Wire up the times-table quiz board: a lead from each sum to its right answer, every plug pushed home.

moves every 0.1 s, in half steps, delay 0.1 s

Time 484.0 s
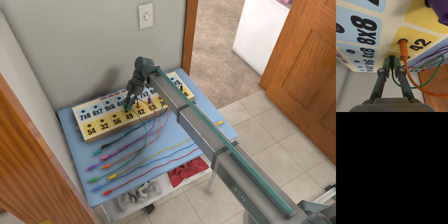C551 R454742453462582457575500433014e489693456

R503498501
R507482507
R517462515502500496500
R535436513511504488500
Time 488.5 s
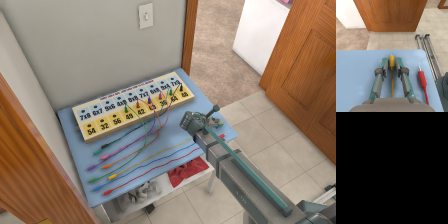C551 R567753438571557541550500413021e538714393

R500502500500500500478
hold
hold
hold
hold
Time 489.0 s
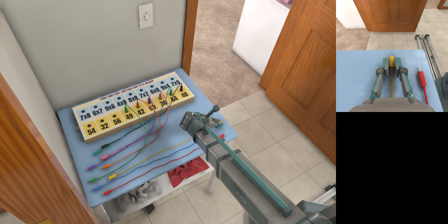C551 R567753438571557541550500413013e538714393

hold
hold
hold
hold
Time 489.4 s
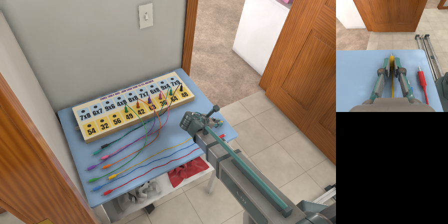C551 R567753438571557541550500413012e538714393

hold
R499480503498498501500
R495456503496498505500
R479426501491498513500
R458408501487496520500
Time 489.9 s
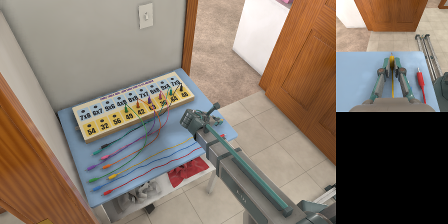C551 R567749439569559541551500414012e538711394

R442398502484494527500
R436396503482492528500
R431398504481492529500
R425404505481492529500
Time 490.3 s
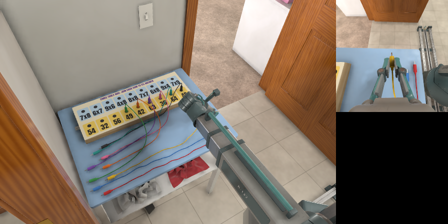C551 R557731439558573537554500416012e536691396

R412418506481492529500
R399436505481492529500
R389452504479494530500
R384466505479494530500
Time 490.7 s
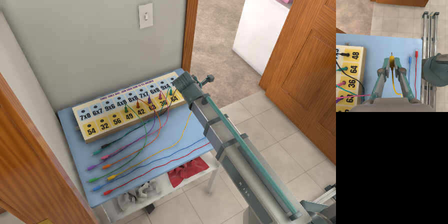C551 R541717440542586529558500418012e530672401

R383472506478494528500
R380474505479492527500
R378476506479492527500
R380478505478494528500
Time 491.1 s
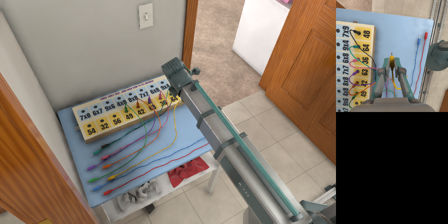C551 R520711441525595519561500421012e520662408

R378482506478494528500
R378488506478494528500
R378494506477492527500
R378500506477492527500
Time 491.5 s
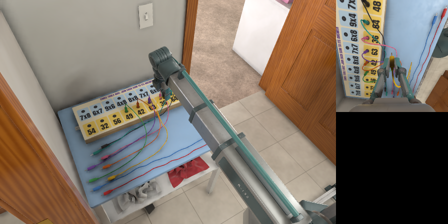C551 R501709442510599508564500423012e509656416

R377504505477492527500
R377504505477494527500
R377504505477494527500
R376504506477494527500
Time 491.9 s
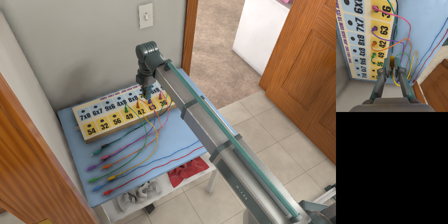C551 R479709443494600494567500426012e497656426

R376504506476492525500
R377506505476492525500
R383520506474492526500
R390540506472494527500
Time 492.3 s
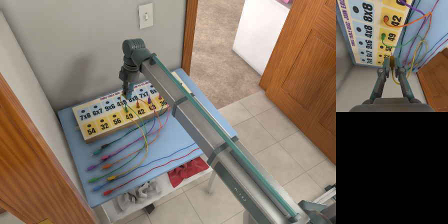C551 R455710444478595477571500430012e483658436

R413570505472494527500
R441592504474494526500
R471602502480494520500
R491596501487496513500
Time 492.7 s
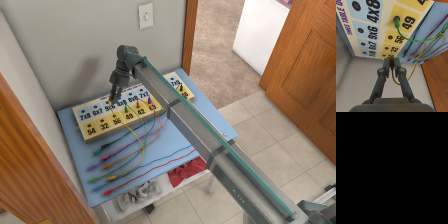C551 R441720445467587463574500432012e475672446

R498578501493498507500
R503558501
R500534500
hold
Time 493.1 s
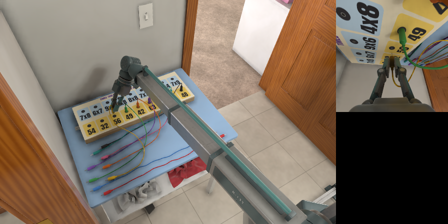C551 R440735445462582457575500434012e476687450

hold
hold
hold
hold
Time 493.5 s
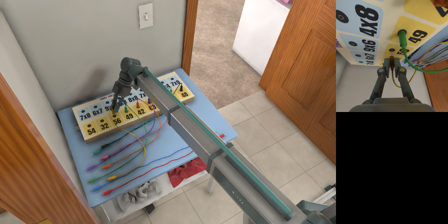C551 R440737445462582457575500434012e476689449

R503502501
R504504502
R504506502
R503508501
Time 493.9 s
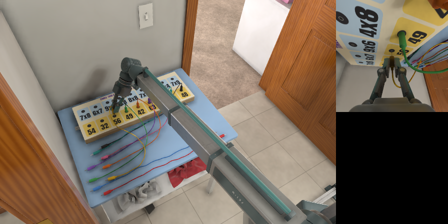C551 R440737446462582457575500434012e476689450

R500510500
R500514500
R500518500
R500522500
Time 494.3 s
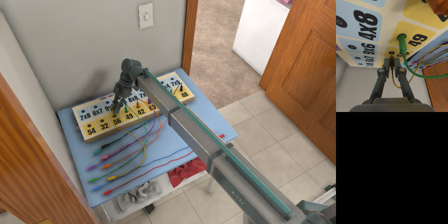C551 R440739446462582457575500434012e476691450

R500526500
R500528500
R500528500
R500532500
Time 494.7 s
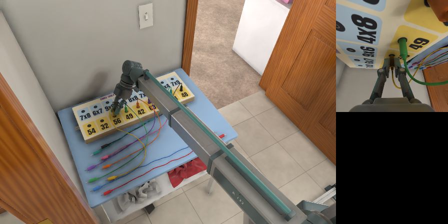C551 R440741446461581457575501434012e476693450

hold
R500522500
R500512500
R500502500
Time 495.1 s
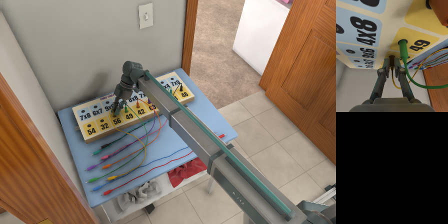C551 R440742446460581456575501434012e477695450

R500498500
R500496500
hold
hold
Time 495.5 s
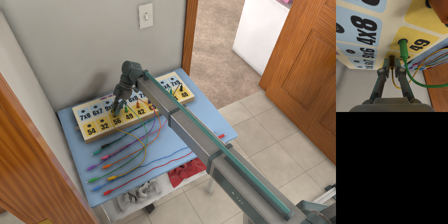C551 R440742446462582457575500434012e476694450

R502496499500500500510
R502496499500500500509
hold
hold
R503492505
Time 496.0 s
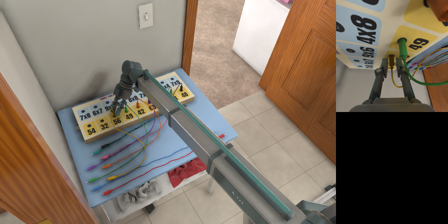C551 R440741445462582457575500434021e476693450

R510474512502502499500
R526448514507504493500
R543426508518506484500
R562414496525508477500
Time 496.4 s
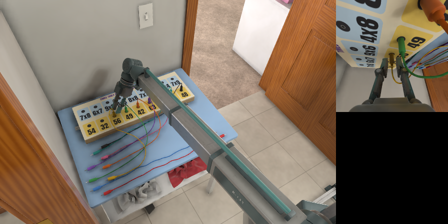C551 R442737447462583458574500433021e478689450

R573416484529508472500
R584430475531508471500
R593448471532510468500
R601466469532510468500
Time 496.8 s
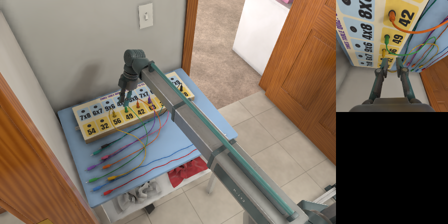C551 R452724446473592472571500430021e483671439

R607484467529510467500
R609494466529510467500
R611498465529510467500
R611498465528510466500
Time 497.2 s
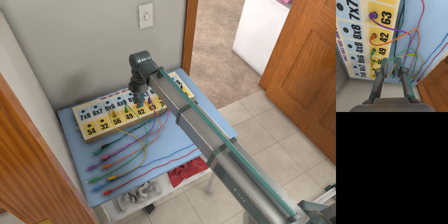C551 R472719439493600493566500425021e491664423

R611498465528510466500
R609502466528508466500
R609508466528508466500
R609518466527510464500
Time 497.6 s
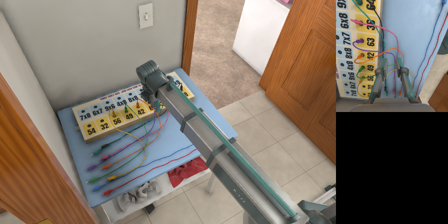C551 R492718433513599510562500421021e500665407

R607528467526510462500
R604534467526510462500
R603540468524510463500
R603540468524510463500
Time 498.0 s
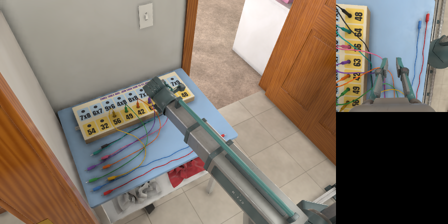C551 R511723427535590524557500418021e507673394

R603542468524510463500
R601544469524510463500
R597550469523510462500
R585556474520510464500
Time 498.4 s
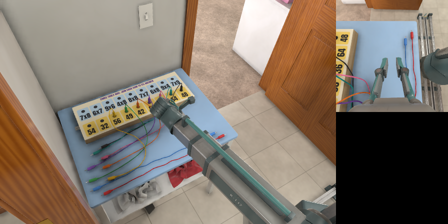C551 R529730421556576534552500415021e513686383

R569562478517508468500
R553560483512506478500
R537552488
R523536492502502496500
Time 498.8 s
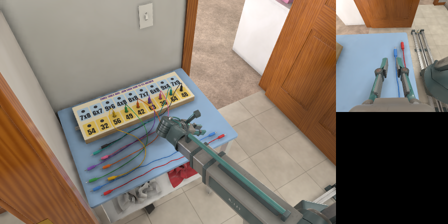C551 R542739417570561538548500412021e518702376

hold
R503508498
hold
hold
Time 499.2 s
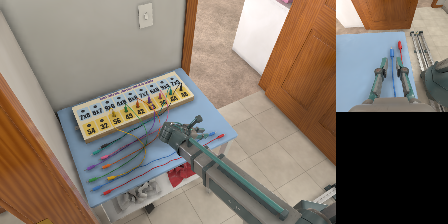C551 R546745416572557538547500412021e520707375

R500500500
R508502505
R522510512
R539520520500498500500
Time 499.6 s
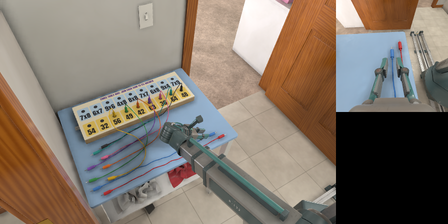C551 R546745416572558538547500412021e520707375

R549528525
R546530523
R531528518
R518522510
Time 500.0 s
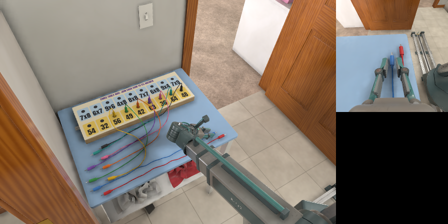C551 R554750420572558539547500412021e526710378

R508516505
R503510501
hold
hold
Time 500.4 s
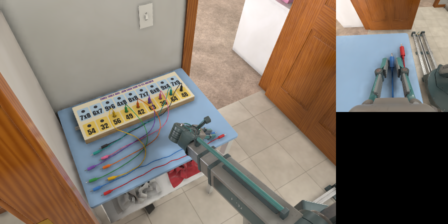C551 R556753421572558539547500412021e528713379

hold
R500502500500500500490
R500502500500500500490
R500502500500500500490
hold
R498500501500500500487
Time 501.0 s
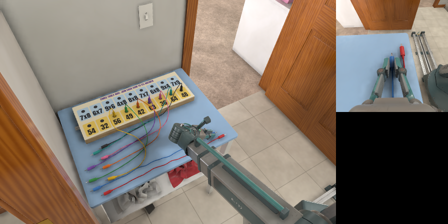C551 R556753421572557539547500412013e528714379

hold
hold
hold
hold
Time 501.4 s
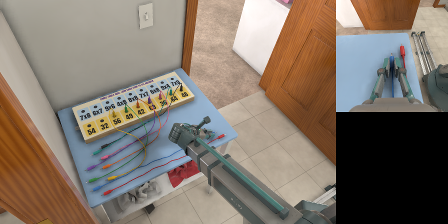C551 R556753421572557539547500412012e528714379

hold
hold
hold
R500480500498500501500
R496454500498498504500
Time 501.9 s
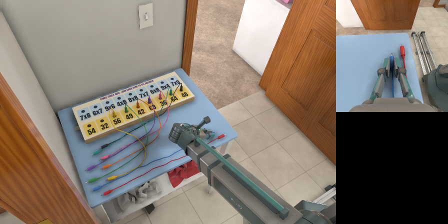C551 R556753421572557539548500412011e528714379

R477426501494496513500
R453408501490494521500
R436398503486494526500
R427398504484494527500
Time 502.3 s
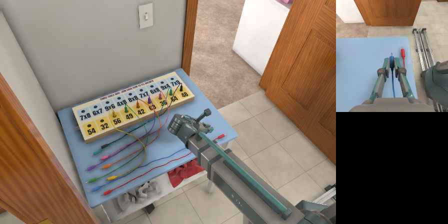C551 R551740422566565538550500413011e528702379

R422400504482492528500
R418406505482492528500
R407420507482492528500
R396436507482492528500
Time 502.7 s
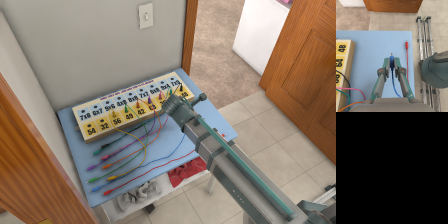C551 R537722422552579533553500415011e523680383

R386454507481492526500
R380466505481492526500
R378474506481494526500
R377476507479494527500
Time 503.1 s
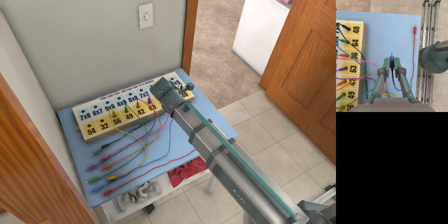C551 R519715423539588527557500418011e512667389

R377478507479494527500
R377478507479492527500
R377480507481492526500
R377484507481492526500
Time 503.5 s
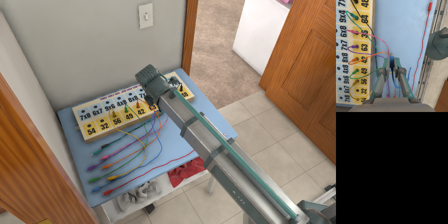C551 R495710425521597515561500421011e500660396

R374490507479494527500
R374496507478494526500
R374500507478492526500
R374502507478492526500
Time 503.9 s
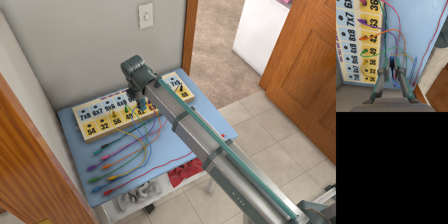C551 R472708426505600504564500423011e488656405

R374504507478492526500
R374504507478494526500
R374504507477494524500
R376504506477494524500
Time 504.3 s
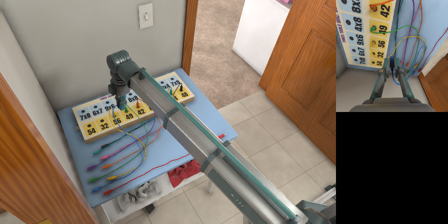C551 R450709428490599490568500426011e474656414

R374504507477494524500
R374506507477492524500
R376518506476492525500
R384534505476492525500
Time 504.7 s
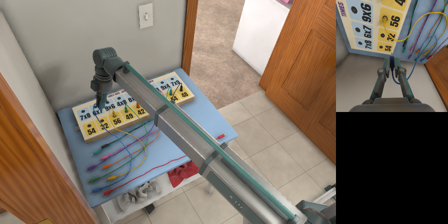C551 R430710429479595478570499429011e460659424

R411566505474494526500
R439592505476494525500
R469604503481494519500
R488598503487496513500
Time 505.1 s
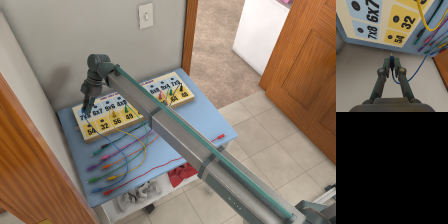C551 R412722430465585461574500433011e450672433

R497578499
R500558500
R500534500
hold
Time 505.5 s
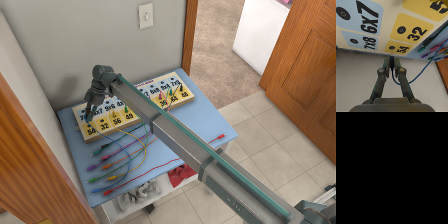C551 R411735430462582457575500434011e450687436

hold
hold
hold
hold
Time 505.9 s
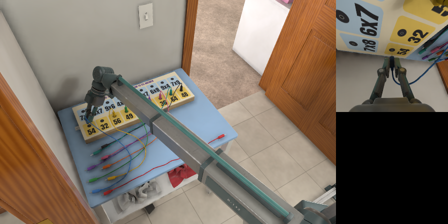C551 R411736430462582457575500434011e450689436

hold
hold
hold
hold
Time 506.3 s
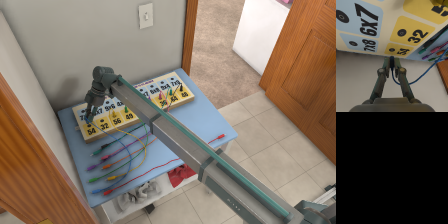C551 R411736430462582457575500434011e450689436

hold
hold
hold
hold
